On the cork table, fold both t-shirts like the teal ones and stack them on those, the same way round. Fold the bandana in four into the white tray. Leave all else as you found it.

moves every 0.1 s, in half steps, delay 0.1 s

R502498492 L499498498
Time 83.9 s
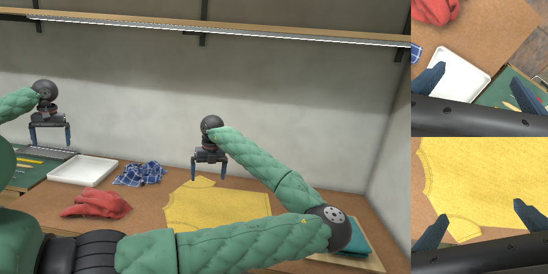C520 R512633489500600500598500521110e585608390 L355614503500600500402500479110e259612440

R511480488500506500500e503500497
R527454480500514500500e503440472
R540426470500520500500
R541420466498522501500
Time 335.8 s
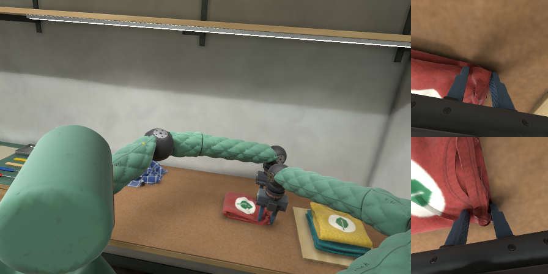C520 R571667474492599510598509482035e620582353 L577667507489599489598509482035e462593475

R498502500498500500490
hold
R499504498500500498509
R499504498500500498500
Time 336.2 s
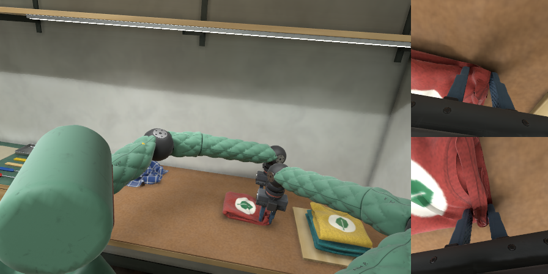C520 R571667474492599510598509482026e620582354 L577667507489599489598509482035e462593476

hold
hold
hold
hold
R490502500500500500490 L490504500500500498490
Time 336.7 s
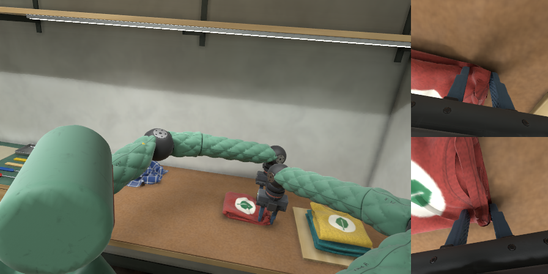C520 R572667474493599510598509482035e620582354 L577667507489599489598509482035e462593476

R485502501500500500490 L485504501500500498490
R485502501499500498490 L485502501500500500490
R490502500499500498490 L492504498500500500492
R496504499500500500493
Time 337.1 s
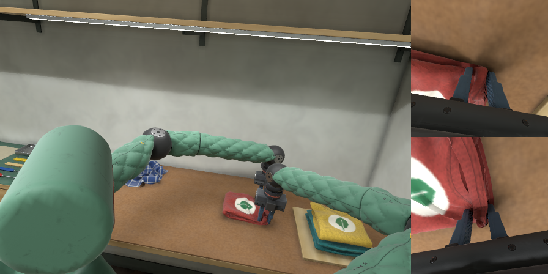C520 R570667474493599510598509482025e620582354 L575667507490599490598508482025e460593477

hold
hold
hold
R492504500499500498481 L490504500500500500481
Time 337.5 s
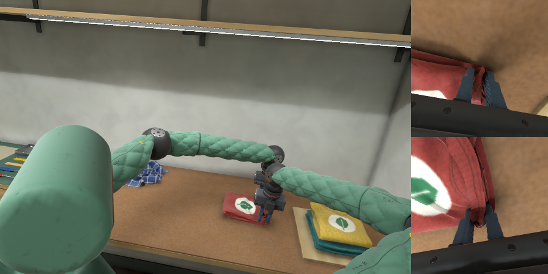C520 R570667474492599510598509482019e620582354 L575667507489599490598509482019e460593477

R487504501 L485504501
R487506501 L485506501
R492506498500500500500
hold
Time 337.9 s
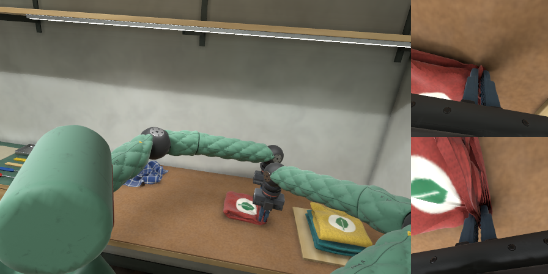C520 R569667475493599510598508482006e619582355 L574667507490599490598508482006e459593477

hold
hold
hold
R492498498498500500500 L492496498499500498500
R490490500499498498500 L490488500499500496500
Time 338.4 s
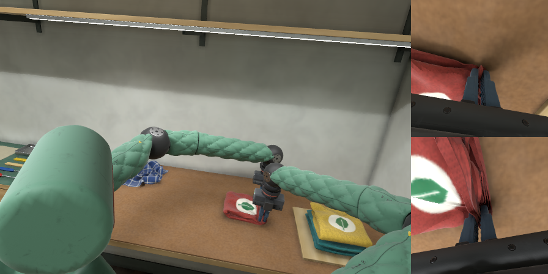C520 R569667475493599511598508482006e619582355 L574667507490599489598508482006e459593477

R488484499499498496500e487492520 L487482501499498496500e500500500
R488478499499498494500 L488476499501498496500e500500500
R490474498499498494500 L490474498501498496500e500504500
R490476500499500496500 L490474500499500496500e500506500
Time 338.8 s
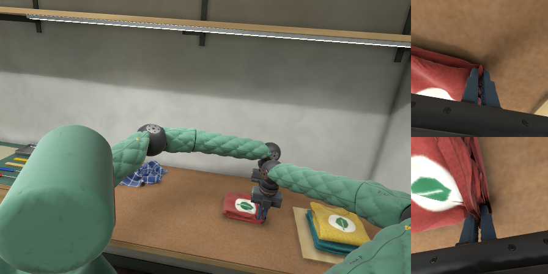C520 R567664475496599510598506484006e618578356 L572664508493599489598505483006e455590479

R485470501499500496500 L487470501499500496500
R481466502 L481466502
R479460501499500498500 L479462503500500498500
R480462499499500498500 L479460503499500498500
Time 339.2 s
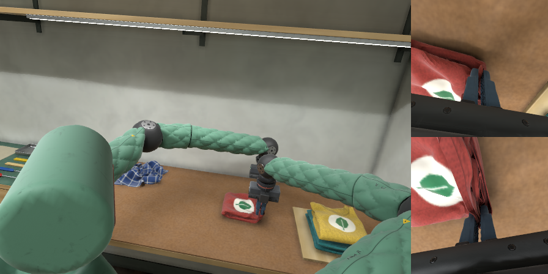C520 R565659475499600509599503484006e616575357 L570659508495599489599503483006e451587480

R479462501 L479462501499500498500
R479462501500500498500 L479462503e494492499
R479460501499502498500 L479460503501500496500
R478462499499502498500e483484521 L479460501
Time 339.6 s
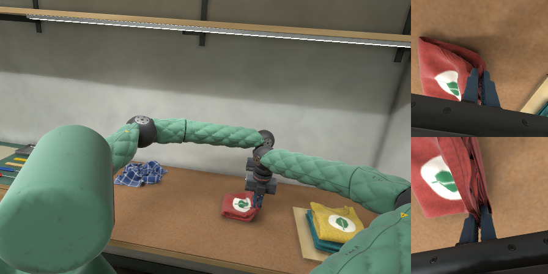C520 R561651476500600509599501484006e614571358 L566651509497599488599502484006e445583481

R475458502 L477458503499500498500
R475452502 L475452502
R475452502 L475452502
R475452502 L475452502e497488497
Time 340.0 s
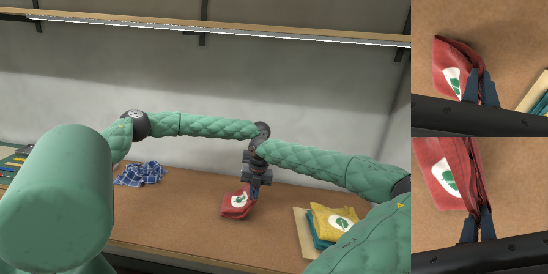C520 R556643476501600508599500483006e611566360 L562642509498599488599500484006e440578482

R475450502 L473450502
R475448502e482484516 L473448502
R473450502e479482518 L475450502
R475454502 L477454503
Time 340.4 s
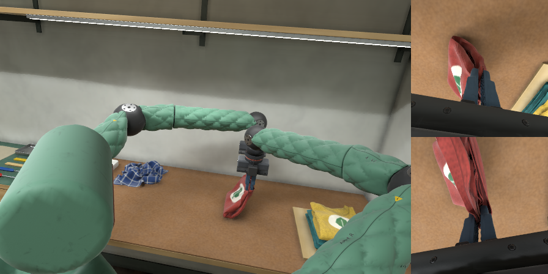C520 R551633477501600508599500483006e609561360 L557633510498599488599500484006e435573482

R484470500 L483470502
R494486501
hold
hold
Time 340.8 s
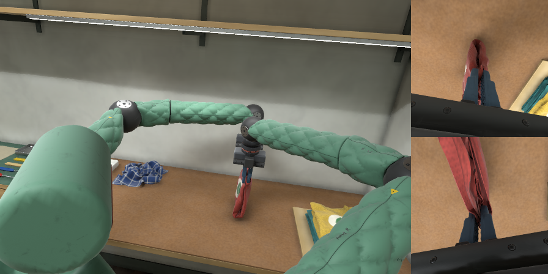C520 R548627477501600508599500483006e607558361 L553627511498599488599500484006e432571482

L499496498
hold
hold
hold
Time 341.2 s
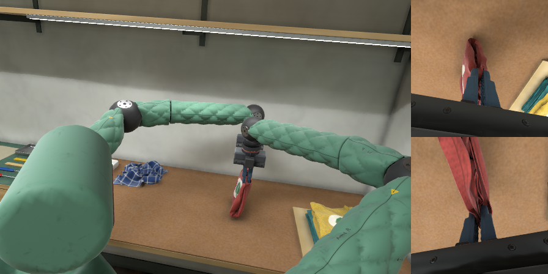C520 R548627477501600508599500483006e607558361 L554627511498599488599500484006e432571482

hold
hold
hold
hold
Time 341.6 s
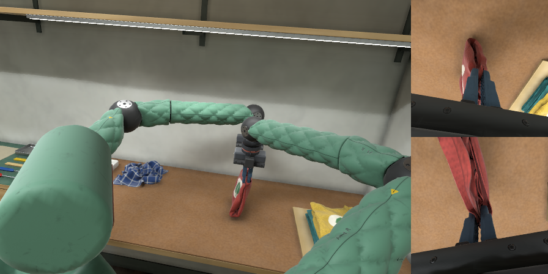C520 R548627477501600508599500483006e607558361 L554627511498599488599500484006e432571482

hold
hold
hold
hold
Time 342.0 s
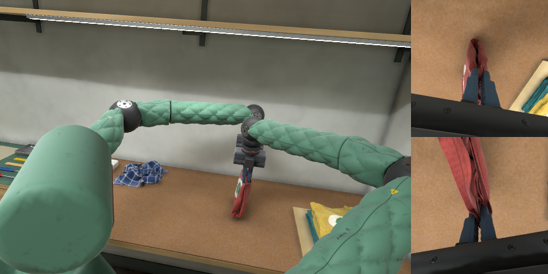C520 R548627477501600508599500483006e607558361 L554627511498599488599500484006e432571482

hold
hold
hold
hold
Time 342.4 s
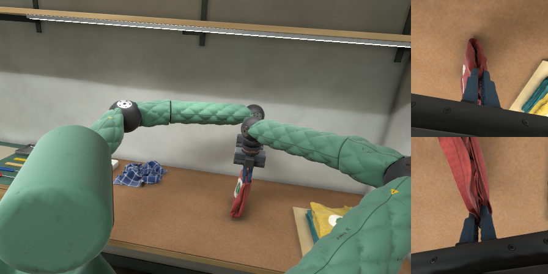C520 R548627477501600508599500483006e607558361 L554627511498599488599500484006e432571482

hold
hold
hold
R511478490500492498500 L502476492500492500500
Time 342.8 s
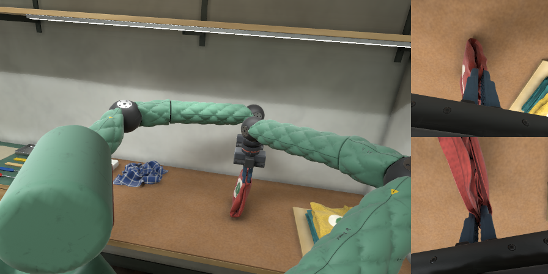C520 R548627477501600508599500483006e607558361 L554627511498599488599500484006e432571482

R522458485500486498500 L505458487500486500500e523492491
R529448480500484500500 L508448481500484500500e526486488
R531448481500482500500 L508448481498484500500e526488488
R529450482500482500500 L508452483498482500500
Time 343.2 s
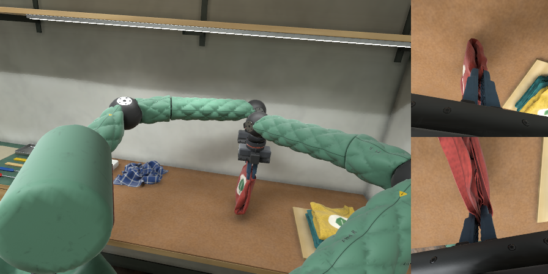C520 R552620475501600509600500492006e609557357 L555620508499599488600500492006e433567480

R528452484500482500500 L510452486498482500500
R533464481498480500500e512506484 L513464478498480500500
R540478477498478500500e514510483 L516476469498478500500
R543482475498478500500 L518482465498476500500
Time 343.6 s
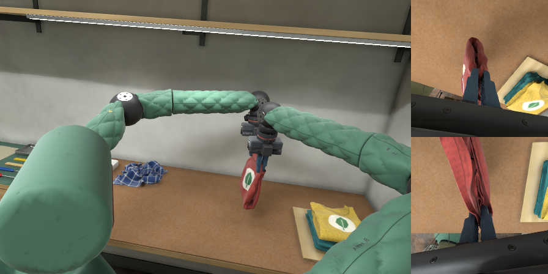C520 R559611471500600508600500506006e611556351 L558611505501599486600500505006e435562478

R545482476498476500500 L519482463499476498500
R545482476499476498500 L518482465499476498500e525496491
R543482475499476498500 L518482467498476500500e526494488
R543482475498476500500 L518482465498476500500
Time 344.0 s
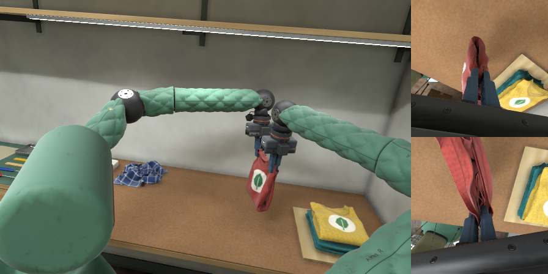C520 R569608466499600507597500523006e616559344 L562608498504599486597499522006e436559476

R545482476500476500500 L519482463498476500500
R544482478500476500500e514516483 L518482465498476500500
R543482475498476500500e512514484 L518482465497476497500
R543482475499476498500e511514486 L518482465497476497500
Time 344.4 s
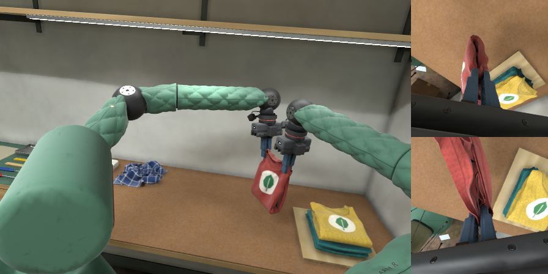C520 R580605461497600507592500539006e619561337 L567605490506599485592500539006e438556474

R543482475499476498500e511516486 L516482465498476500500
R545480476498476500500e511516488 L518482465498476500500
R545482476498476500500e511518488 L520480466499476498500
R545482476498476500500e509516490 L518482465498476500500
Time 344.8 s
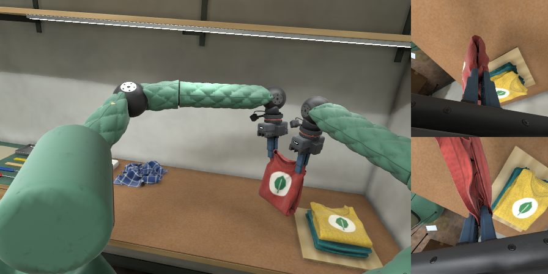C520 R589602456497600505584500555006e622563331 L571602483510598485584500555006e440552471

R545484476499476498500e509516490 L518484465498476500500
R545488476499478498500e509516488 L523488462499476498500
R544492478499478498500e511518490 L530490458499478498500
R544494478499478498500e509516490 L533496456499478498500
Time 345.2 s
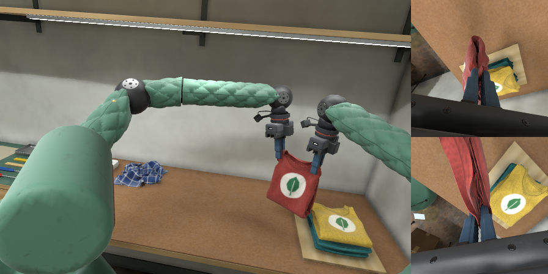C520 R600599451497600504573500568006e624565326 L577599476513598486573500568006e442549468

R547496476500478500500 L533498456499478498500
R544496478500478500500 L531498456499478498500e542498479
R547496476499478498500 L531494454499478498500e543494475
R547494476499478498500 L533494454499478498500e545496476
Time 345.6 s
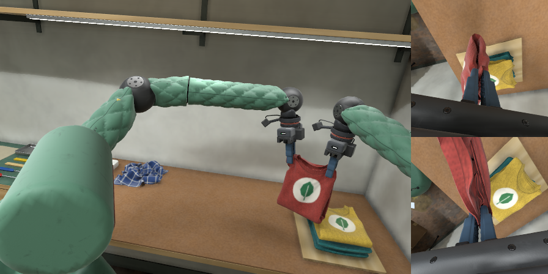C520 R610599446497600503562500579006e626568321 L584599466517598487561500579006e448546464

R547494476500478498500 L533496454499478498500
R544496478500478498500 L533496456499478498500
R547496476499478498500 L533496454499478498500
R546496478499478498500e505512495 L533496456500478498500e546498472
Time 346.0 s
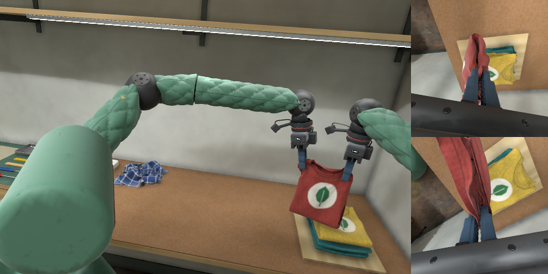C520 R620599441497600502548499588006e628571316 L592599457520597489548500588006e453542459

R547496476499478498500e504510493 L531494456500478498500e545496467
R545494476499478498500e505512495 L531494454499478498500e545498467
R544494478499480498500e505514497 L533496456499478498500
R547500484499480498500e504514501 L537500464499480498500
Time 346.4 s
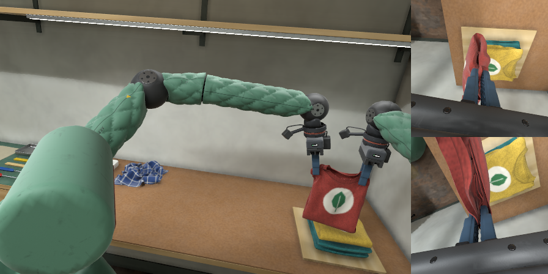C520 R631599436498600501533500594006e629572312 L600599447522597492534500594006e460539452

R548508487500482498500e505516505 L540506468500482498500
R552510490500484498500e505516505 L546510472500482498500
R545506490499484498500 L543506473500484500500
R526502494 L525502481500490500500
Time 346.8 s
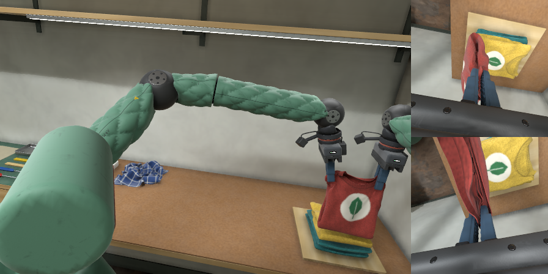C520 R642600433499600500521500598006e630574310 L609600440524597495520500598006e468538445

R507498497500496498500
hold
hold
L496498499
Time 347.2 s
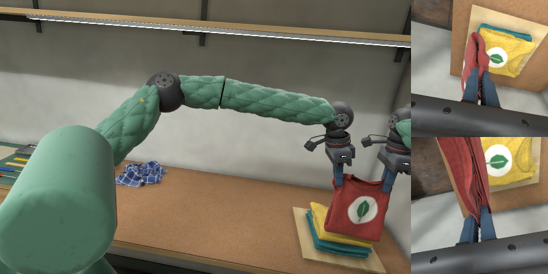C520 R646601432500600500516500599006e631575310 L613601438524597496516500599006e471538443

hold
hold
L496498499
R496494499
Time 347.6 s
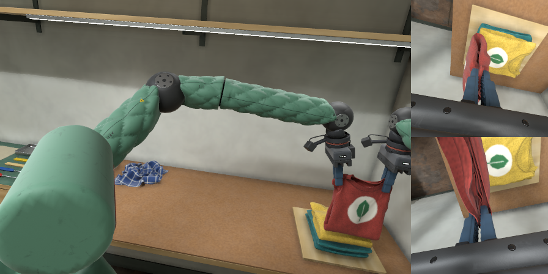C520 R646601432500600500517500599006e631575310 L613601438524597496516500599006e472539443

hold
hold
hold
hold
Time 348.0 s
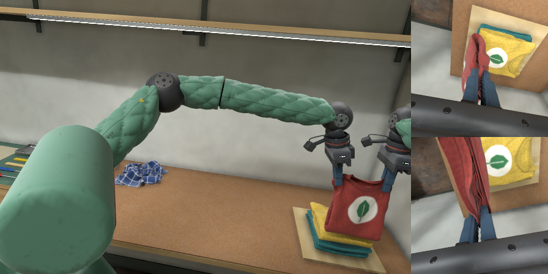C520 R646601432500600500517500599006e631575310 L612601438524597496516500599006e471539443

hold
hold
hold
hold
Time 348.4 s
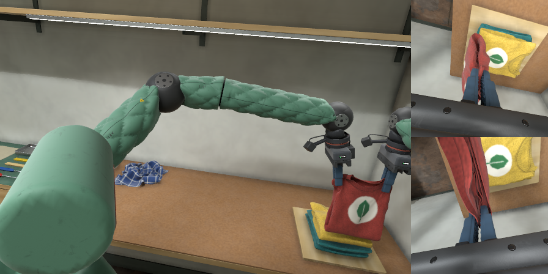C520 R646601432500600500517500599006e631575310 L613601438524597496516500599006e471539443

hold
hold
hold
hold
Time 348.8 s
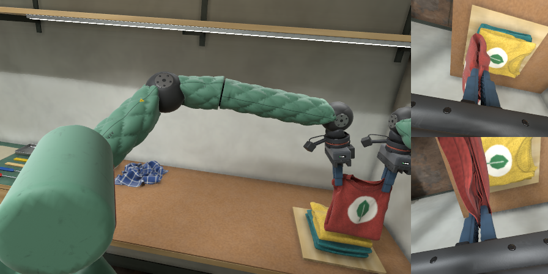C520 R646601432500600500517500599006e631575310 L613601438524597496516500599006e471539443

R499508506 L499510506
R501522515 L501522515
R501530521 L501530521
R502528519 L501528521e523534507
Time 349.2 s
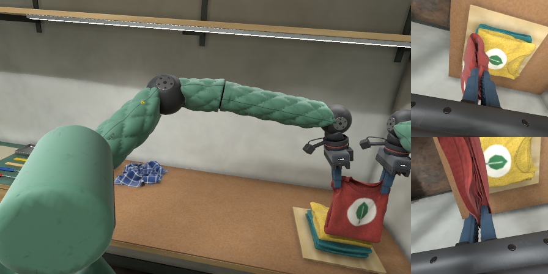C520 R646605435500600500517500599006e631576311 L613605440524597496516500599006e472540444

R501524515498498500500 L498524516498500500500e523534507
R500520510 L498520510498500501500e525536506
R498518510496500499500 L498518510496500501500e527538508
R500518510496500501500 L500518510496500501500
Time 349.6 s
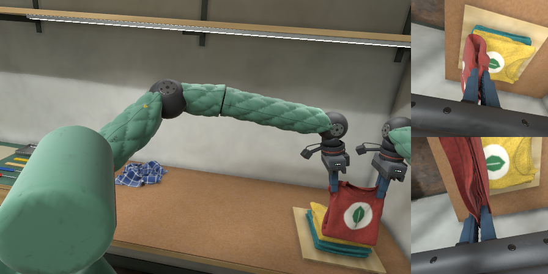C520 R647610438500600499516501599006e631578314 L614611443523597495517502599006e473544446

R499518514494500501500 L499518514496500501500
R498518516494500501500 L498520516495500503500
R498516516494500501500e493502539 L498516516493500503500
R501514515494500501500 L498516516493500503500
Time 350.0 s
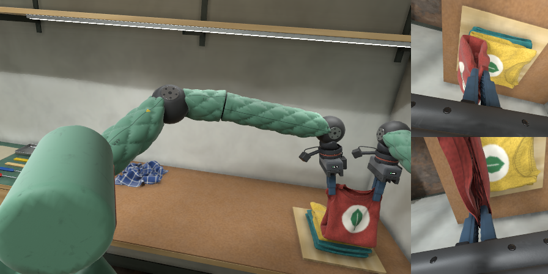C520 R647615441499600494516506598006e630579319 L614615447522597491517505598006e474549448

R499514514494500501500 L498516516494500501500
R498516516494500501500 L500516516494500501500
R500516516494498501500 L500516516493500503500
R500516518494498501500 L500516516493500503500
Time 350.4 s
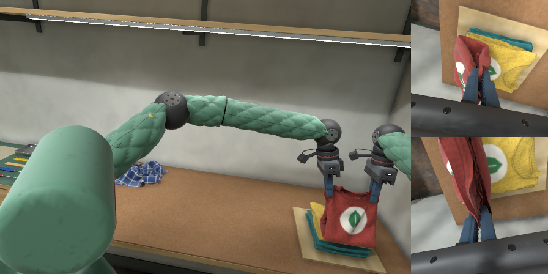C520 R648619444498599490517511598006e629579324 L615619450520597486518511598006e476554451

R500516518494500501500 L498516518494500501500e526540502
R500514516492500500500 L498516518494500501500
R500514518492500500500 L500514518493500503500
R500514518494500501500 L500514518493500503500
